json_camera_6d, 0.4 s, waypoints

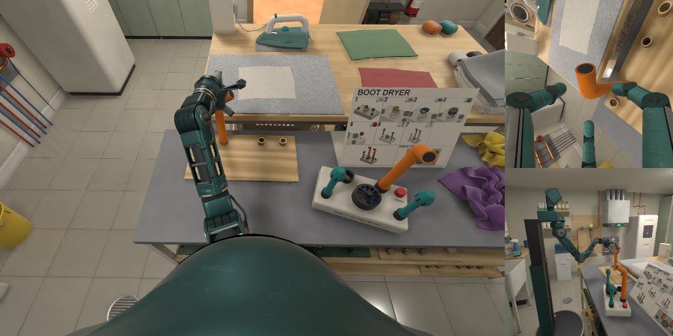R -113 -220 721, 2 -20 98, -22 96 20, 77, tips 0 -47 152, 41 23 152, -40 23 152. Base. Camera 1555, 0 -55 -84
{"arm": {"position": [-0.113, -0.220, 0.721], "rotation": [0.976, 0.217, 0.023, -0.218, 0.955, 0.200], "gripper": 0.077, "thumb": [0.000, -0.047, 0.152], "index": [0.041, 0.023, 0.152], "middle": [-0.040, 0.023, 0.152]}, "base": [0.000, 0.000, 0.000]}

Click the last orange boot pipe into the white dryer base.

{"arm": {"position": [-0.118, -0.222, 0.732], "rotation": [0.978, 0.202, 0.043, -0.207, 0.958, 0.198], "gripper": 0.077, "thumb": [0.000, -0.046, 0.152], "index": [0.040, 0.023, 0.152], "middle": [-0.041, 0.023, 0.152]}, "base": [0.000, 0.000, 0.000]}
